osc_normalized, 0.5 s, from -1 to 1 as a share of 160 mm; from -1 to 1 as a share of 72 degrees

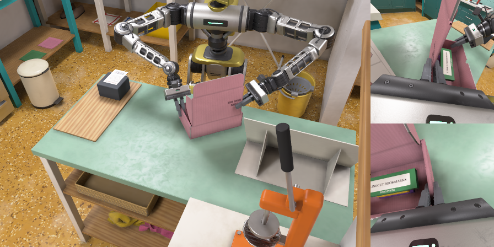R 510 -80 55, 55 34 -76, 53 -85 0, 9. L 496 160 133, 47 -77 -42, -85 -52 0, 7. Base. Camera 1598 202 1062, -70 -17 -69, -22 98 -2

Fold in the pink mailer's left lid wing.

[0.000, 0.000, 0.000, 0.000, 0.000, 0.000, 1.00, -0.072, 0.009, 0.000, 0.001, -0.003, 0.001, 0.00, 0.000, 0.000, 0.000]
